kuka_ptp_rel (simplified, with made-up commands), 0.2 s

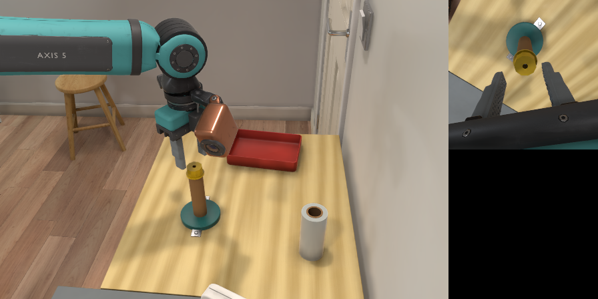R joints -7 16 86 0 78 63, 810 90 172, 0 0 -100, 83 56 0, 49. Camera 768 -575 669, 13 79 -59, 98 -20 -6

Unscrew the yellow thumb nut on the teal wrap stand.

PTP_REL {A1 -0.11, A2 0.22, A3 1.46, A4 -0.03, A5 -1.85, A6 6.46}
